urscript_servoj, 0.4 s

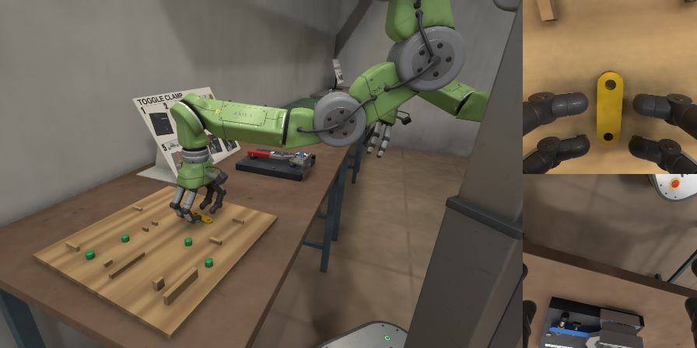R joints -5 -49 65 93 156 122 -8, 371 -97 111, 15 31 -94, -91 42 0, 126, tips 18 -74 147, 18 74 147, -18 74 147, -18 -74 147. L joints 56 -24 62 57 39 -117 -77, 286 506 19, 0 0 -100, -50 87 0, 30, tips 19 23 130, 18 -23 131, -18 -23 131, -18 23 131. Torso joints 796. Base. Camera -330 617 391, 84 -38 -39, -40 -91 1
servoj([-0.0853, -0.8620, 1.1408, 1.6280, 2.7173, 2.1240, -0.1408]) # right
rq_move(0) # right
set_thumb([0.018, -0.074, 0.147]) # right
set_index([0.018, 0.074, 0.147]) # right
set_middle([-0.018, 0.074, 0.147]) # right
set_ring([-0.018, -0.074, 0.147]) # right
servoj([0.9815, -0.4199, 1.0870, 0.9969, 0.6865, -2.0483, -1.3455]) # left
rq_move(194) # left
set_thumb([0.019, 0.023, 0.130]) # left
set_index([0.018, -0.023, 0.131]) # left
set_middle([-0.018, -0.023, 0.131]) # left
set_ring([-0.018, 0.023, 0.131]) # left
set_torso([0.796])
set_base([0.000, 0.000, 0.0000])

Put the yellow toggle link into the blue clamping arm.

servoj([0.9784, -0.4098, 1.0642, 0.9913, 0.6703, -2.0189, -1.3587]) # left
